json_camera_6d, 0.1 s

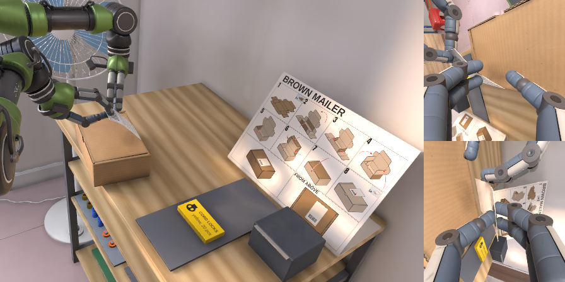R -265 -72 911, 75 18 63, 48 -81 -34, 0, tips 0 -5 144, 12 7 146, -12 7 146. L -262 -92 991, -1 98 -20, -20 19 96, 30, tips 0 24 145, 12 -23 146, -12 -23 146. Base. Camera 1433, 15 -82 -56
{"right": {"position": [-0.265, -0.072, 0.911], "rotation": [-0.455, -0.554, 0.697, 0.476, -0.813, -0.336], "gripper": 0.000, "thumb": [0.000, -0.005, 0.144], "index": [0.012, 0.007, 0.146], "middle": [-0.012, 0.007, 0.146]}, "left": {"position": [-0.262, -0.092, 0.991], "rotation": [-0.979, -0.051, -0.198, -0.204, 0.191, 0.960], "gripper": 0.030, "thumb": [0.000, 0.024, 0.145], "index": [0.012, -0.023, 0.146], "middle": [-0.012, -0.023, 0.146]}, "base": [0.000, 0.000, 0.000]}

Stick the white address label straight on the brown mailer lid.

{"right": {"position": [-0.270, -0.074, 0.909], "rotation": [-0.454, -0.562, 0.692, 0.472, -0.810, -0.348], "gripper": 0.000, "thumb": [0.000, 0.004, 0.140], "index": [0.012, -0.005, 0.140], "middle": [-0.012, -0.005, 0.140]}, "left": {"position": [-0.261, -0.092, 0.991], "rotation": [-0.979, -0.051, -0.198, -0.204, 0.191, 0.960], "gripper": 0.030, "thumb": [0.000, 0.024, 0.146], "index": [0.012, -0.023, 0.146], "middle": [-0.012, -0.023, 0.146]}, "base": [0.000, 0.000, 0.000]}
